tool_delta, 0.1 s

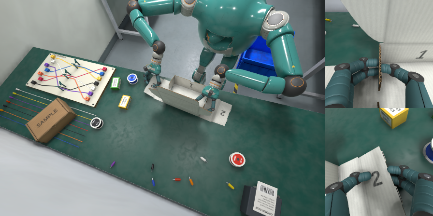R -165 803 500, -31 76 -56, -73 18 66, 31, tips 0 -24 129, 12 25 131, -12 23 130. L 126 788 304, -44 56 -71, -85 -1 52, 0, tips 0 9 128, 12 -7 128, -12 -6 131. Base. Camera 824, -11 91 39, 99 12 0

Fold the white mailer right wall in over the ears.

R512497500493499530498t500500500i500495498m500499499 L489501507500500502500t500486490i500514493m500513491 B500500500
